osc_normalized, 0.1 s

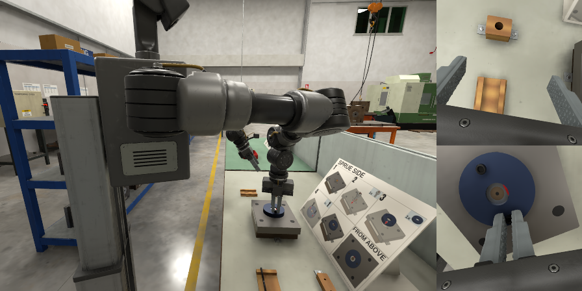R 484 -23 97, 0 0 -100, 84 -55 0, 8. L 550 265 172, 53 -24 -82, -41 -91 1, 98. Base. Camera 68 -622 515, 28 93 -23, 96 -29 0

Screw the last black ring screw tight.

[0.001, 0.000, 0.000, 0.001, 0.012, -0.360, 1.00, 0.000, 0.000, 0.000, 0.000, 0.000, 0.000, -0.79, 0.000, 0.000, 0.000]
